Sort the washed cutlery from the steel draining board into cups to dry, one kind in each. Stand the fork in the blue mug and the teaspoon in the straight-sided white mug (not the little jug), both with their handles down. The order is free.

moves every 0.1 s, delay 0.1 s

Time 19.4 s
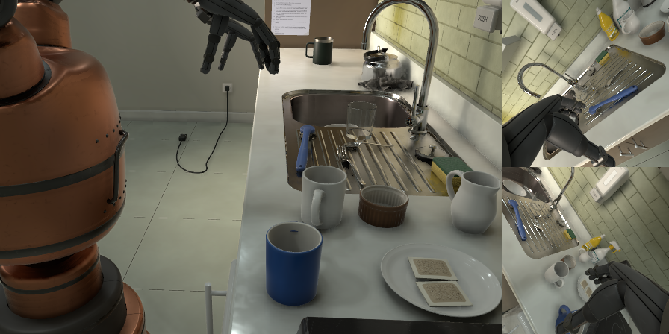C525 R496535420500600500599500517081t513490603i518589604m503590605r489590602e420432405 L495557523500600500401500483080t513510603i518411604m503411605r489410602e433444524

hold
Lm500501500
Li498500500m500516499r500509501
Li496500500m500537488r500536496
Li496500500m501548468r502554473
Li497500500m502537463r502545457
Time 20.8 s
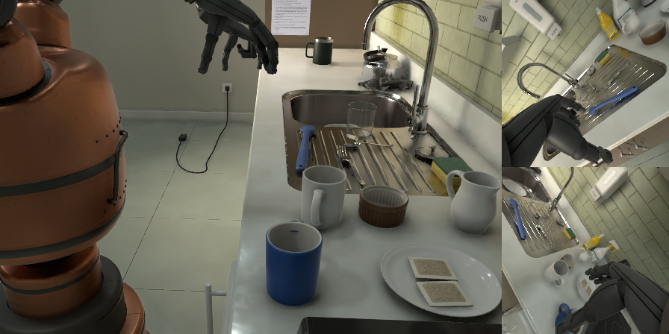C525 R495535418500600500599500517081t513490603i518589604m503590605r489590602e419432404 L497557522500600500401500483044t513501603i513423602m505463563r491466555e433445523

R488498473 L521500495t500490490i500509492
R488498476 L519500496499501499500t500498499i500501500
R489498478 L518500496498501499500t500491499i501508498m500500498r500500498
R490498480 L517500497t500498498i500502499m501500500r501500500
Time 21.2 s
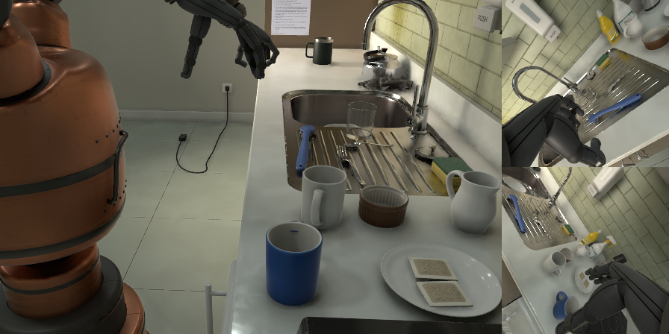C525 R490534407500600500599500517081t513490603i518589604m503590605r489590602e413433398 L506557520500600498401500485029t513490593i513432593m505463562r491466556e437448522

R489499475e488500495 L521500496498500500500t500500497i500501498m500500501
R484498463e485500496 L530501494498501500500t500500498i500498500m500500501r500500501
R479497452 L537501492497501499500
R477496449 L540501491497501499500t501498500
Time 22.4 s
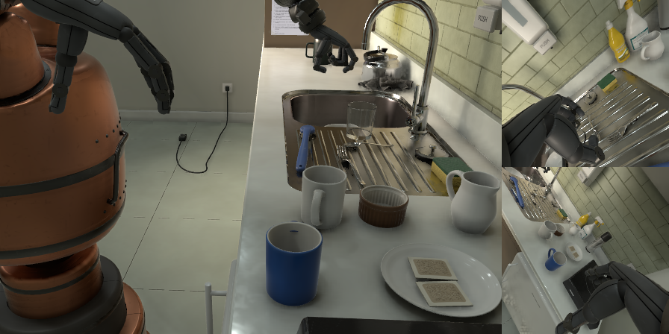C525 R466530356500600500599500517081t513490603i518589604m503590605r489590602e403434392 L552559510501599485401499489024t513486590i513435591m505463563r492466556e458476511

R494499490 L523500495498501499500
R497499496 L515499497
L508499499
hold
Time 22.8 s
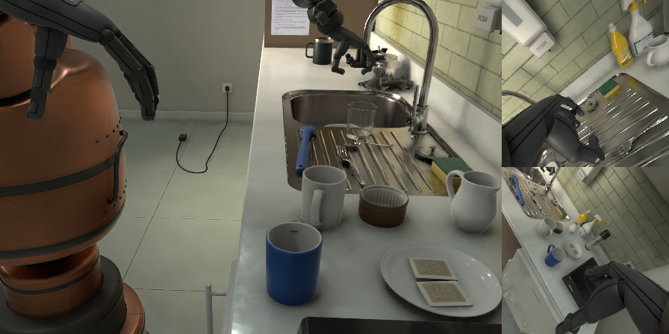C525 R464530352500600500599500517081t513490603i518589604m503590605r489590602e406435391 L561559508501599483400500491024t513486590i513435591m505463563r492466556e462489510

L501499500
hold
hold
R500500500 L500501500
R500504500e500504500 L500504500e500505500
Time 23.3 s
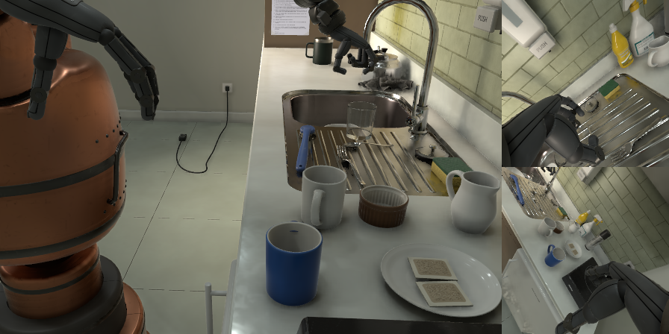C525 R464530352500600500599500517081t513490603i518589604m503590605r489590602e406435391 L561559508501599483400500491024t513486590i513435591m505463563r492466556e463491510

R500510500e500510500 L500510501e500510500
R500516500e499516500 L499516501e500516500
R500520500e500520500 L500520500e500520500
R500524500e503522499 L500524499e500523500
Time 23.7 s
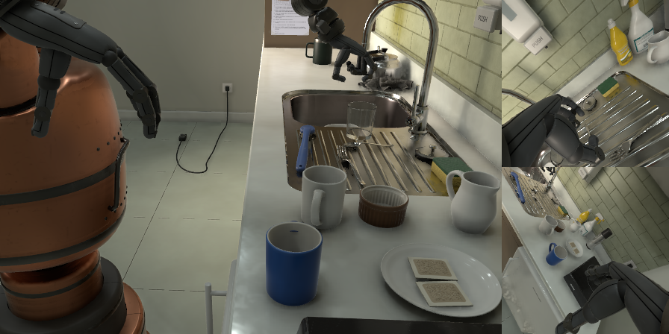C525 R464535352500600500599500517081t513490603i518589604m503590605r489590602e406439391 L561563508502599483400500491024t513486590i513435591m505463563r492466556e463495510

R499526500e504522499 L500525500e501524500
R499523500e502521500 L500522501e500522500
R500520500e500520500 L500520500e500520501
R500520500e500520500 L499519500e500520500
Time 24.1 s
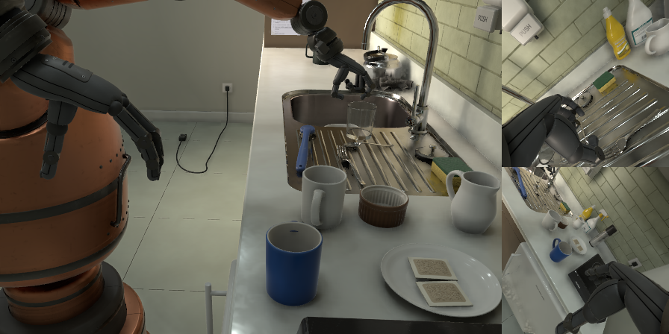C525 R464546352500600500599500517081t513490603i518589604m503590605r489590602e407448391 L561575508502599483400500491024t513486590i513435591m505463563r492466556e463505510

R499521500e500521500 L499520500e500520500
R500521500e500521500 L500520500e500521500
R500520500e500521500 L500521500e500522500
R499520500e499520500 L500520500e500521500
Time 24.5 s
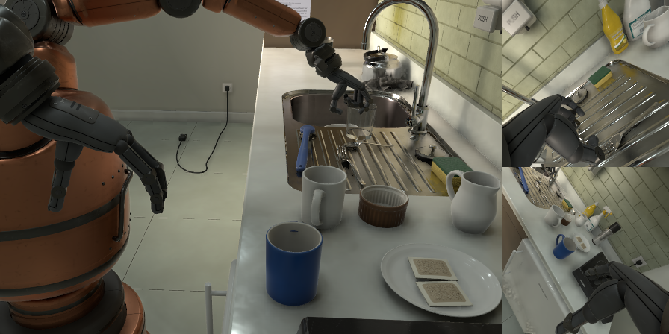C525 R464556351500600500599500517081t513490603i518589604m503590605r489590602e407457391 L561584508502599483400500491024t513486590i513435591m505463563r492466556e463514510

R500519501e499520500 L500519500e500520500
R499519500e499520500 L499519500e500520500
R500520500e500520501 L499520500e500520500
R500520500e500521500 L500520500e500521500
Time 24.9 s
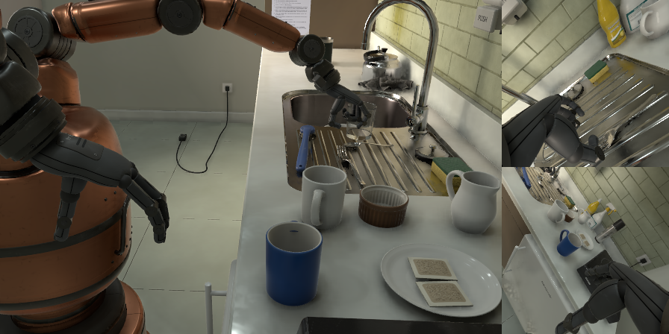C525 R464565352500600500599500517081t513490603i518589604m503590605r489590602e407466391 L561593508501599483400500491024t513486590i513435591m505463563r492466556e463523510

R500520500e500521500 L500520500e500521500
R499519500e499520500 L500519501e500520500
R500516500e496519501 L500516500e500518500
R500511500e494516501 L500510500e499513500
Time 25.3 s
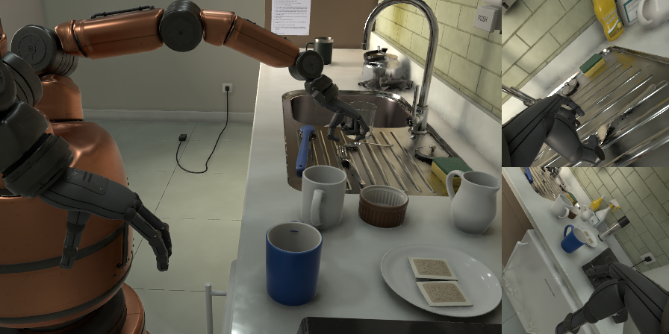C525 R464573352500600500599500517081t513490603i518589604m503590605r489590602e407475391 L561602508502599483400500491024t513486590i513435591m505463563r492466556e463532510

L499504500e499505499
hold
hold
hold
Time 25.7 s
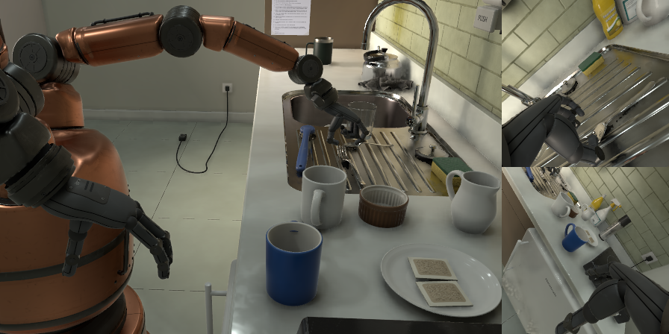C525 R464575352500600500599500517081t513490603i518589604m503590605r489590602e406480391 L561603508502599483400500491024t513486590i513435591m505463563r492466556e463535510

hold
L501504500t500498500i500503500
L501508501499501500500t500499500m500500499r500500499
L502513502t500498500m500501500r501500500
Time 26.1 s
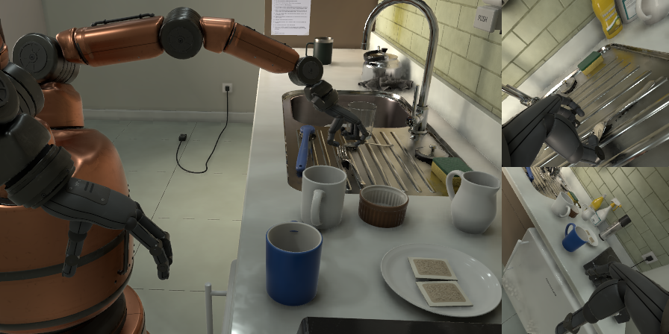C525 R464575352500600500599500517081t513490603i518589604m503590605r489590602e406479391 L561605508501599483400500491023t513485590i513436591m505463562r492466556e463536510

L503516502500501500500i500502500m500500499r500500499
L502517500500501500500i500501500m500500501r500500501
L501515501i500502500m500499500r499500500
L500512500i500499500
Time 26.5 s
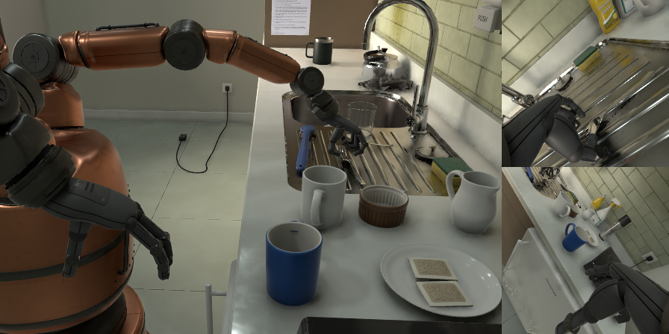C525 R464575352500600500599500517081t513490603i518589604m503590605r489590602e406480391 L562612509501598483400500492020t513484590i514438591m505463562r492466555e464543511

L500509500i500499500
L500506500
Lm500501500
L500505501t500500501
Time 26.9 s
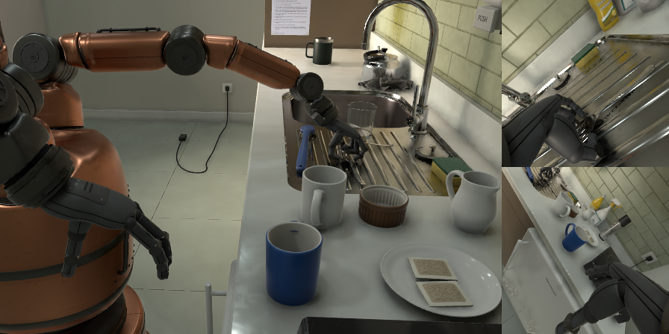C525 R464575352500600500599500517081t513490603i518589604m503590605r489590602e406480391 L562614509501598482400500492020t513483590i514438591m505463562r491466555e464546512

Lt501496501i501505500
hold
Li500505500
Li499500500
Lt500497501i500499500
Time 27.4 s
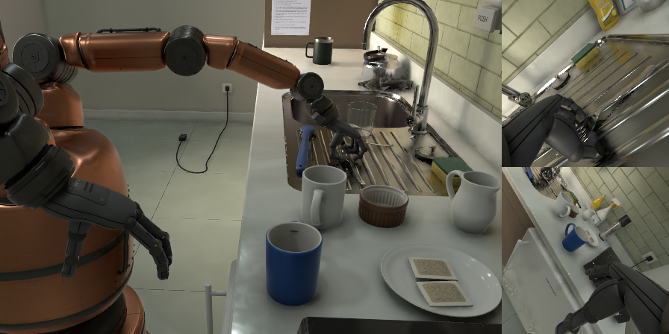C525 R464575352500600500599500517081t513490603i518589604m503590605r489590602e406480391 L563614509501598482400500492017t514482590i514440592m505464562r491466555e464546512

L499505500t499500500i500502499
Lt500498500i501505498m500500498r501500499
Lt500497499i501508497m500500497r501500497
Li501507498
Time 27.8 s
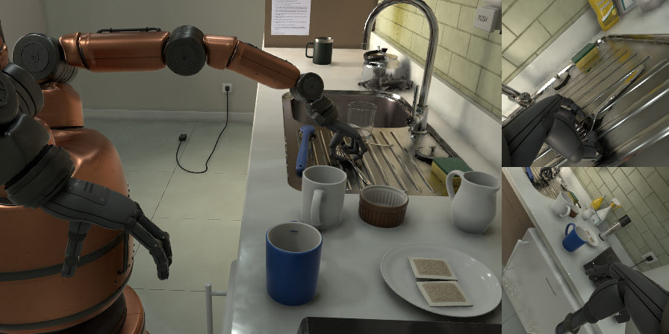C525 R464575352500600500599500517081t513490603i518589604m503590605r489590602e406480391 L563614509501598482400500492016t514481589i514440592m505464561r492466555e464546512

Lt500496500i501507498m500500497
Lm500500497r500500498
Lr500500498
Lm500500497r500500498
hold
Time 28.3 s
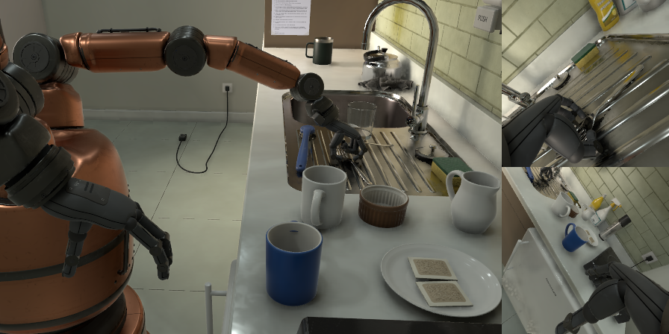C525 R464575352500600500599500517081t513490603i518589604m503590605r489590602e406480391 L563614509502598482400500492014t514479589i514441592m505464557r492466551e464546512

L499502500m500500497r500500498
L499501500
hold
L499500500m500499499r500499498
L499499500
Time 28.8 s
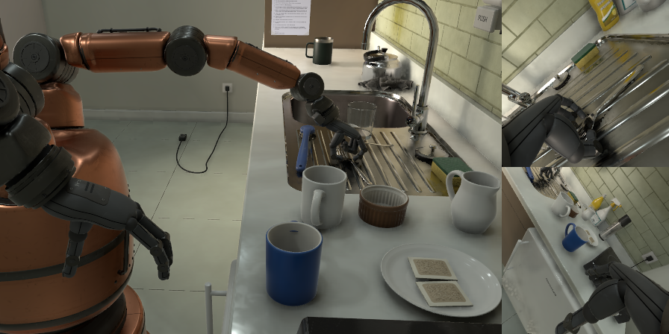C525 R464575352500600500599500517081t513490603i518589604m503590605r489590602e406480391 L563614509501598482400500492013t514479589i514441592m505464554r492466549e464546512

L500498500
L500492500
L500486500t500496499i501508497r499499499
L500479500i501505499m500499500
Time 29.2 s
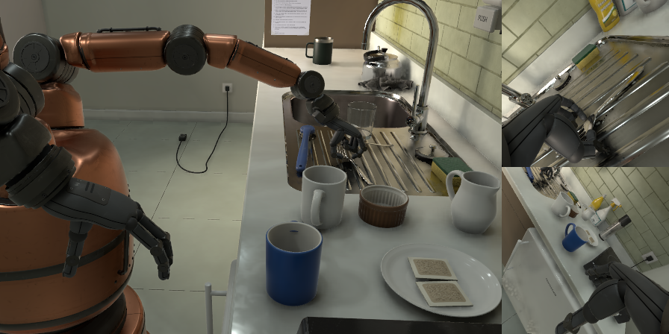C525 R464575352500600500599500517081t513490603i518589604m503590605r489590602e406480391 L563612509501598482400500492010t514478589i515446590m505463553r492465547e464546512

L500474500t500497500
L500470500t500497500i500503500
L499475500t500498501i500502502m500501509r501502509
L499487500t500497501i500502502
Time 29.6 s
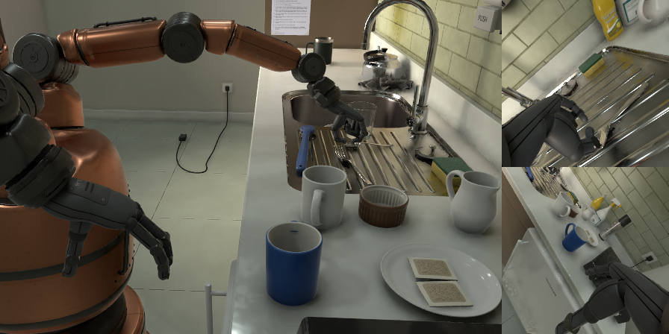C525 R464575352500600500599500517081t513490603i518589604m503590605r489590602e406480391 L563603509501598482400500492005t515474589i515450589m505462553r491464547e463539512

L500497500t500497501i500503502m500501508
Lt500497501i500504501r500500503
Lt500496500i500505500
Lt500496500i501505499
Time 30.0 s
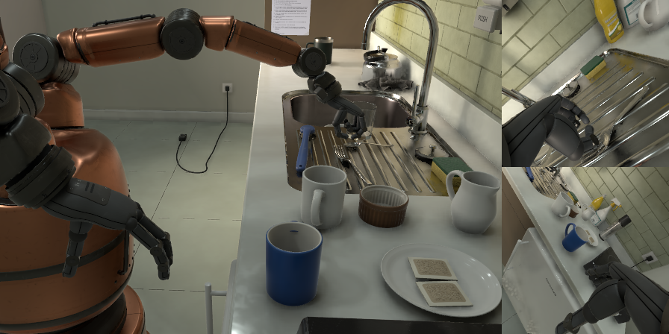C525 R464575352500600500599500517081t513490603i518589604m503590605r489590602e406480391 L563599509501598482400500492000t515470591i515454592m505464562r492466556e463537511

L500500500t500508500i499490499
L500502500500499500500t499512501i498485500
L499505500500497500500t499511500
L499509499500496500500
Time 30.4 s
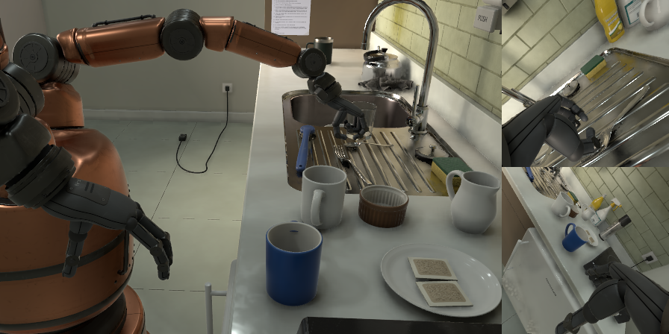C525 R464575352500600500599500517081t513490603i518589604m503590605r489590602e406480391 L563600509501598482400500491010t514477591i515445592m505463562r492466556e463537511

L499511498500495500500
L499512498500495500500t500501500
L499512499500495500500
L499513499500495500500
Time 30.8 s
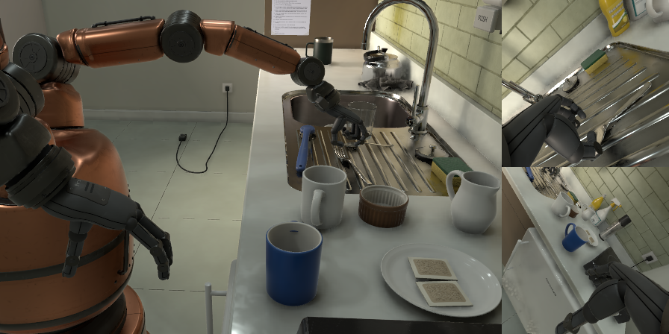C525 R464575352500600500599500517081t513490603i518589604m503590605r489590602e406480391 L563605508503598483401500484015t514480591i514441592m505463562r492466556e463538509

L500512499500496500500
L500512499
L500511500500499500500
L500510500
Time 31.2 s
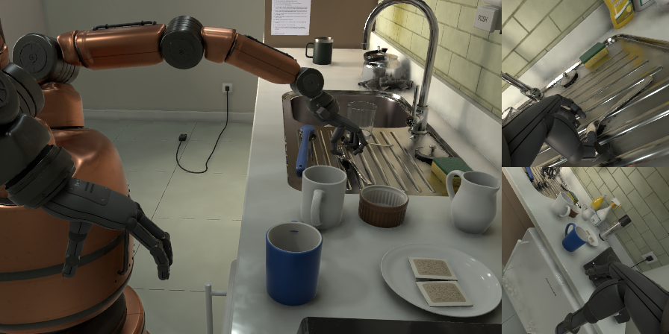C525 R464575352500600500599500517081t513490603i518589604m503590605r489590602e406480391 L563611508503598483402499479015t514480591i514441592m505463562r492466556e464541507

L499509500
L499506500
L500503500
hold
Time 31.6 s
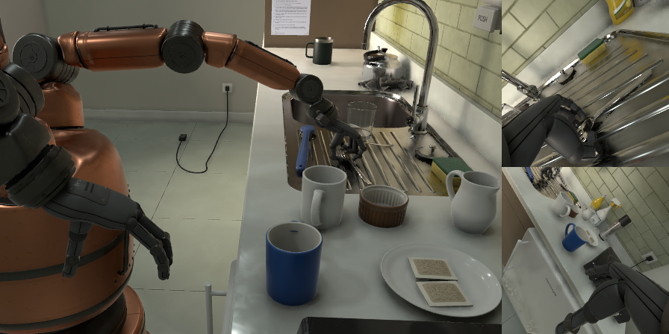C525 R464575352500600500599500517081t513490603i518589604m503590605r489590602e406480391 L562614508503598483402500479015t514480591i514441592m505463562r492466556e464543507

hold
Lt500498500i500502500
Lt501495500i501505500
hold
Li501505500
Lt500501500i500501500
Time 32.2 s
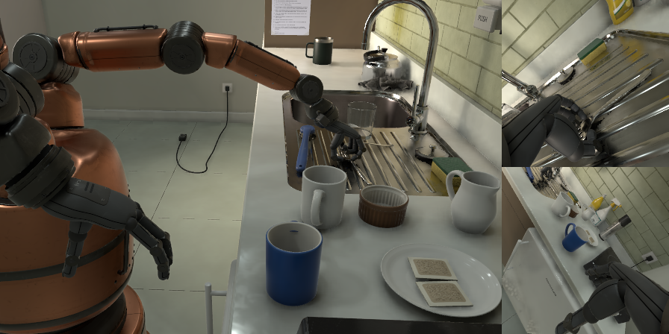C525 R464575352500600500599500517081t513490603i518589604m503590605r489590602e406480391 L563614508503598483402500479011t514478591i514444592m505463562r492466556e464544507

Lt500500499i500503499m500500499r500500499
Lt500497498i501505498m500500497r500500497
Lt500496498
Lt501494498i501506498m500500497
Lm500500497r500500498
Lr500500498
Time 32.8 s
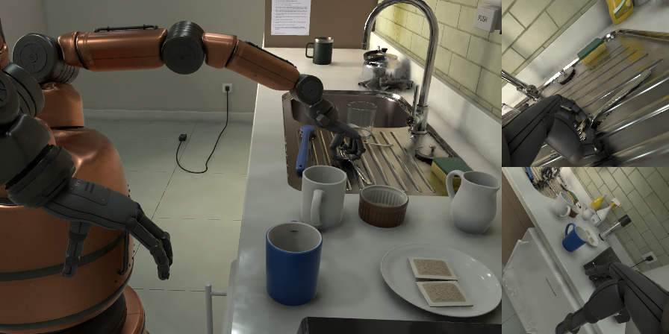C525 R464575352500600500599500517081t513490603i518589604m503590605r489590602e406480391 L563614508503598483402500479008t514476590i515447591m505463559r492466553e464544507

Lm500500497r500500498
Lr500500498
Lt499498500i500503499m500500497r500500498
L500499500t500499500i500501500m500499499r500499498
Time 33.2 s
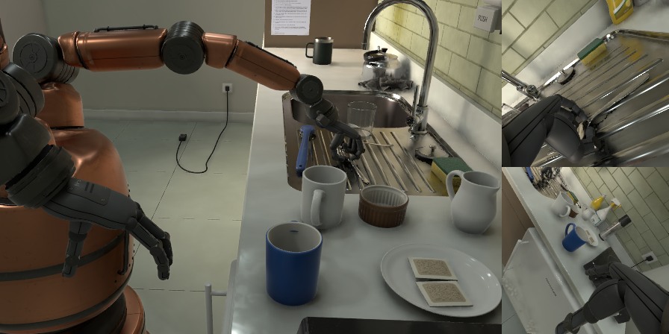C525 R464575352500600500599500517081t513490603i518589604m503590605r489590602e406480391 L563614508503598483402500479004t515473589i516450590m505463556r492466551e464544507

L500497500t500499501i500501501
L499494500t500497501i500503501m500500508r500500506
L499490500t499497501i500503501
L498484499t499496501i500504501
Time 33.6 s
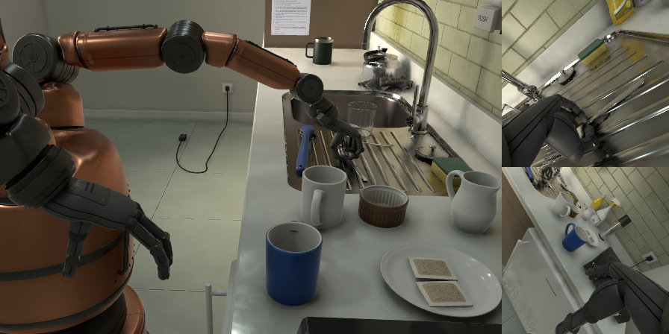C525 R464575352500600500599500517081t513490603i518589604m503590605r489590602e406480391 L563613508503598483402500479002t515472590i515452591m505463556r492466550e464543507

L497479499t500496500i501504500
L496474499t500496500i500504500
L497479500t500496500
Lt500496500i500502500
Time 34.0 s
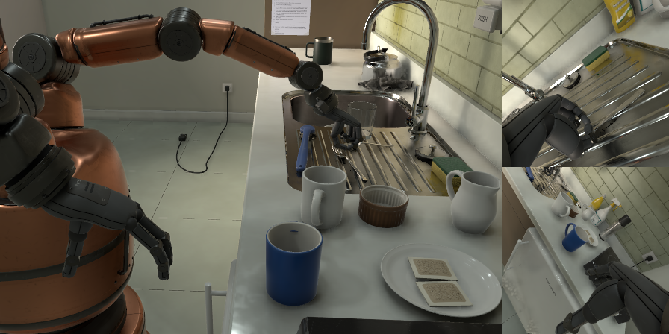C525 R464575352500600500599500517081t513490603i518589604m503590605r489590602e406480391 L561604507503598483402500479000t514468590i516456592m505463562r492466555e462535506

Lt500500499i500502499
Lt501497498i501505497m500500499r500500499
Lt501498498i501504497m500500497r500500498
Lt500499499i500502498m500500498
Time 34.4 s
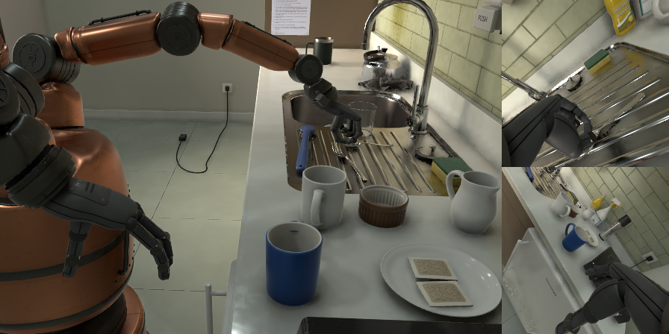C525 R464575352500600500599500517081t513490603i518589604m503590605r489590602e406480391 L561602507503598483402500479000t514466590i516458592m505463562r492466555e462533506

L500501502501500500500t500505501i499494500r500500499
L499504505502500500500t499512501i498484501m500500501r500500501
L499505507502499501500t500515501i498482500m500500502r500500502
L499505507503499501500t499512500
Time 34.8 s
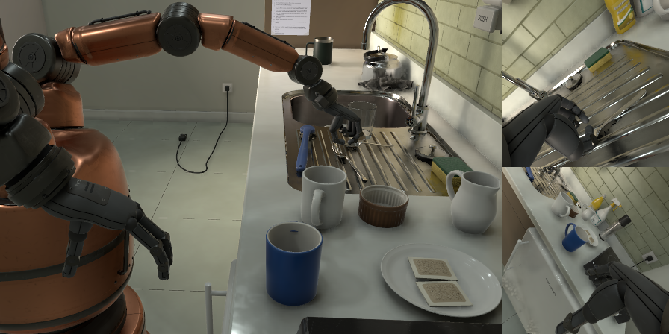C525 R464575352500600500599500517081t513490603i518589604m503590605r489590602e406480391 L561603509503599484402500479005t514473591i515448592m505463561r492466554e462534506

L499506507503499500500
L499506507503500500500t500503499
L499506508503500501500
L500506508503499501500
